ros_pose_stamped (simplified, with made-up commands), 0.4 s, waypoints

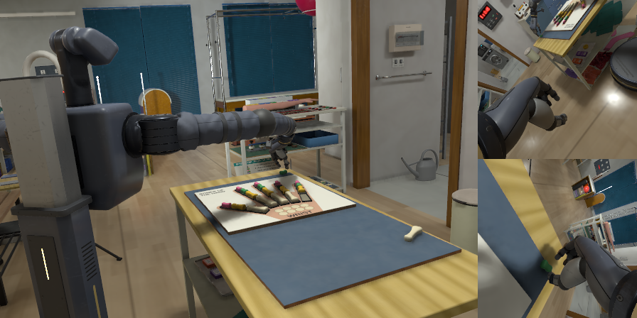R 733 -423 48, 29 -22 -93, 60 80 0, 19, tips 15 23 124, 15 71 126, 7 43 74, -10 40 66, -22 39 60. L 520 410 163, 0 0 -100, -24 97 0, 20, tips 15 -23 125, 15 -71 126, 7 -44 74, -10 -41 66, -21 -39 60. Base. Camera -843 -725 463, 93 29 -23, 28 -96 -8
right_pose: {position: {x: 0.7328, y: -0.4229, z: 0.0476}, orientation: {x: 0.313, y: 0.931, z: -0.060, w: 0.178}}
right_gripper: {position: 0.0190}
right_thumb: {thumb_x: 0.0153, thumb_y: 0.0229, thumb_z: 0.1242}
right_index: {index_x: 0.0154, index_y: 0.0708, index_z: 0.1259}
right_middle: {middle_x: 0.0066, middle_y: 0.0432, middle_z: 0.0739}
right_ring: {ring_x: -0.0103, ring_y: 0.0402, ring_z: 0.0658}
right_little: {little_x: -0.0216, little_y: 0.0386, little_z: 0.0597}
left_pose: {position: {x: 0.5202, y: 0.4096, z: 0.1626}, orientation: {x: -0.123, y: 0.992, z: 0.001, w: 0.001}}
left_gripper: {position: 0.0198}
left_thumb: {thumb_x: 0.0147, thumb_y: -0.0225, thumb_z: 0.1245}
left_index: {index_x: 0.0151, index_y: -0.0710, index_z: 0.1260}
left_middle: {middle_x: 0.0067, middle_y: -0.0436, middle_z: 0.0735}
left_ring: {ring_x: -0.0099, ring_y: -0.0405, ring_z: 0.0660}
left_little: {little_x: -0.0211, little_y: -0.0388, little_z: 0.0598}
base: {forward: 0.0000, left: 0.0000, turn_left: 0.000}

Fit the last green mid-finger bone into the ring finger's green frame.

right_pose: {position: {x: 0.7330, y: -0.4229, z: 0.0455}, orientation: {x: 0.313, y: 0.931, z: -0.061, w: 0.181}}
right_thumb: {thumb_x: 0.0155, thumb_y: 0.0234, thumb_z: 0.1243}
right_index: {index_x: 0.0153, index_y: 0.0706, index_z: 0.1258}
right_middle: {middle_x: 0.0066, middle_y: 0.0432, middle_z: 0.0740}
right_ring: {ring_x: -0.0104, ring_y: 0.0404, ring_z: 0.0654}
right_little: {little_x: -0.0213, little_y: 0.0386, little_z: 0.0597}
left_pose: {position: {x: 0.5204, y: 0.4094, z: 0.1625}, orientation: {x: -0.123, y: 0.992, z: 0.001, w: 0.001}}
left_gripper: {position: 0.0196}
left_thumb: {thumb_x: 0.0149, thumb_y: -0.0222, thumb_z: 0.1245}
left_index: {index_x: 0.0143, index_y: -0.0715, index_z: 0.1258}
left_middle: {middle_x: 0.0066, middle_y: -0.0432, middle_z: 0.0733}
left_ring: {ring_x: -0.0099, ring_y: -0.0402, ring_z: 0.0655}
left_little: {little_x: -0.0209, little_y: -0.0387, little_z: 0.0597}
base: {forward: 0.0000, left: 0.0000, turn_left: -0.001}
